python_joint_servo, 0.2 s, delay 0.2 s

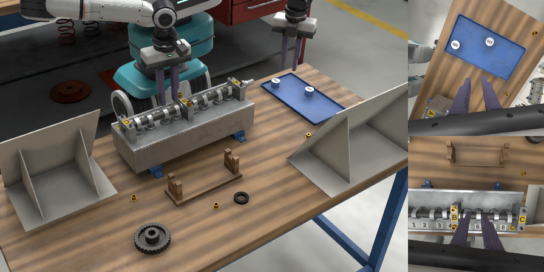R joints 134 56 -125 129 -70 78 76, 342 -232 190, 0 1 -100, -22 -97 -1, 26. L joints 95 51 -87 116 96 -95 3, 401 207 164, -1 0 -100, 88 48 -1, 26. Torso joints 375. Base. Camera 1321 -900 995, -61 49 -62, 63 78 0
right.servo_j([2.340, 0.980, -2.181, 2.250, -1.215, 1.366, 1.332])
right.gripper.move(0.026)
left.servo_j([1.656, 0.888, -1.526, 2.019, 1.676, -1.654, 0.061])
left.gripper.move(0.026)
torso.move(0.375)
base.move(0.000, 0.000, 0.000)

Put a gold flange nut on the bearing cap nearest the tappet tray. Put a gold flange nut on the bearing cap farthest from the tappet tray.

right.servo_j([2.201, 1.165, -2.133, 2.081, -1.352, 1.477, 0.310])
left.servo_j([1.534, 0.639, -1.596, 1.631, 1.537, -1.529, 0.454])
base.move(0.000, 0.000, 0.001)
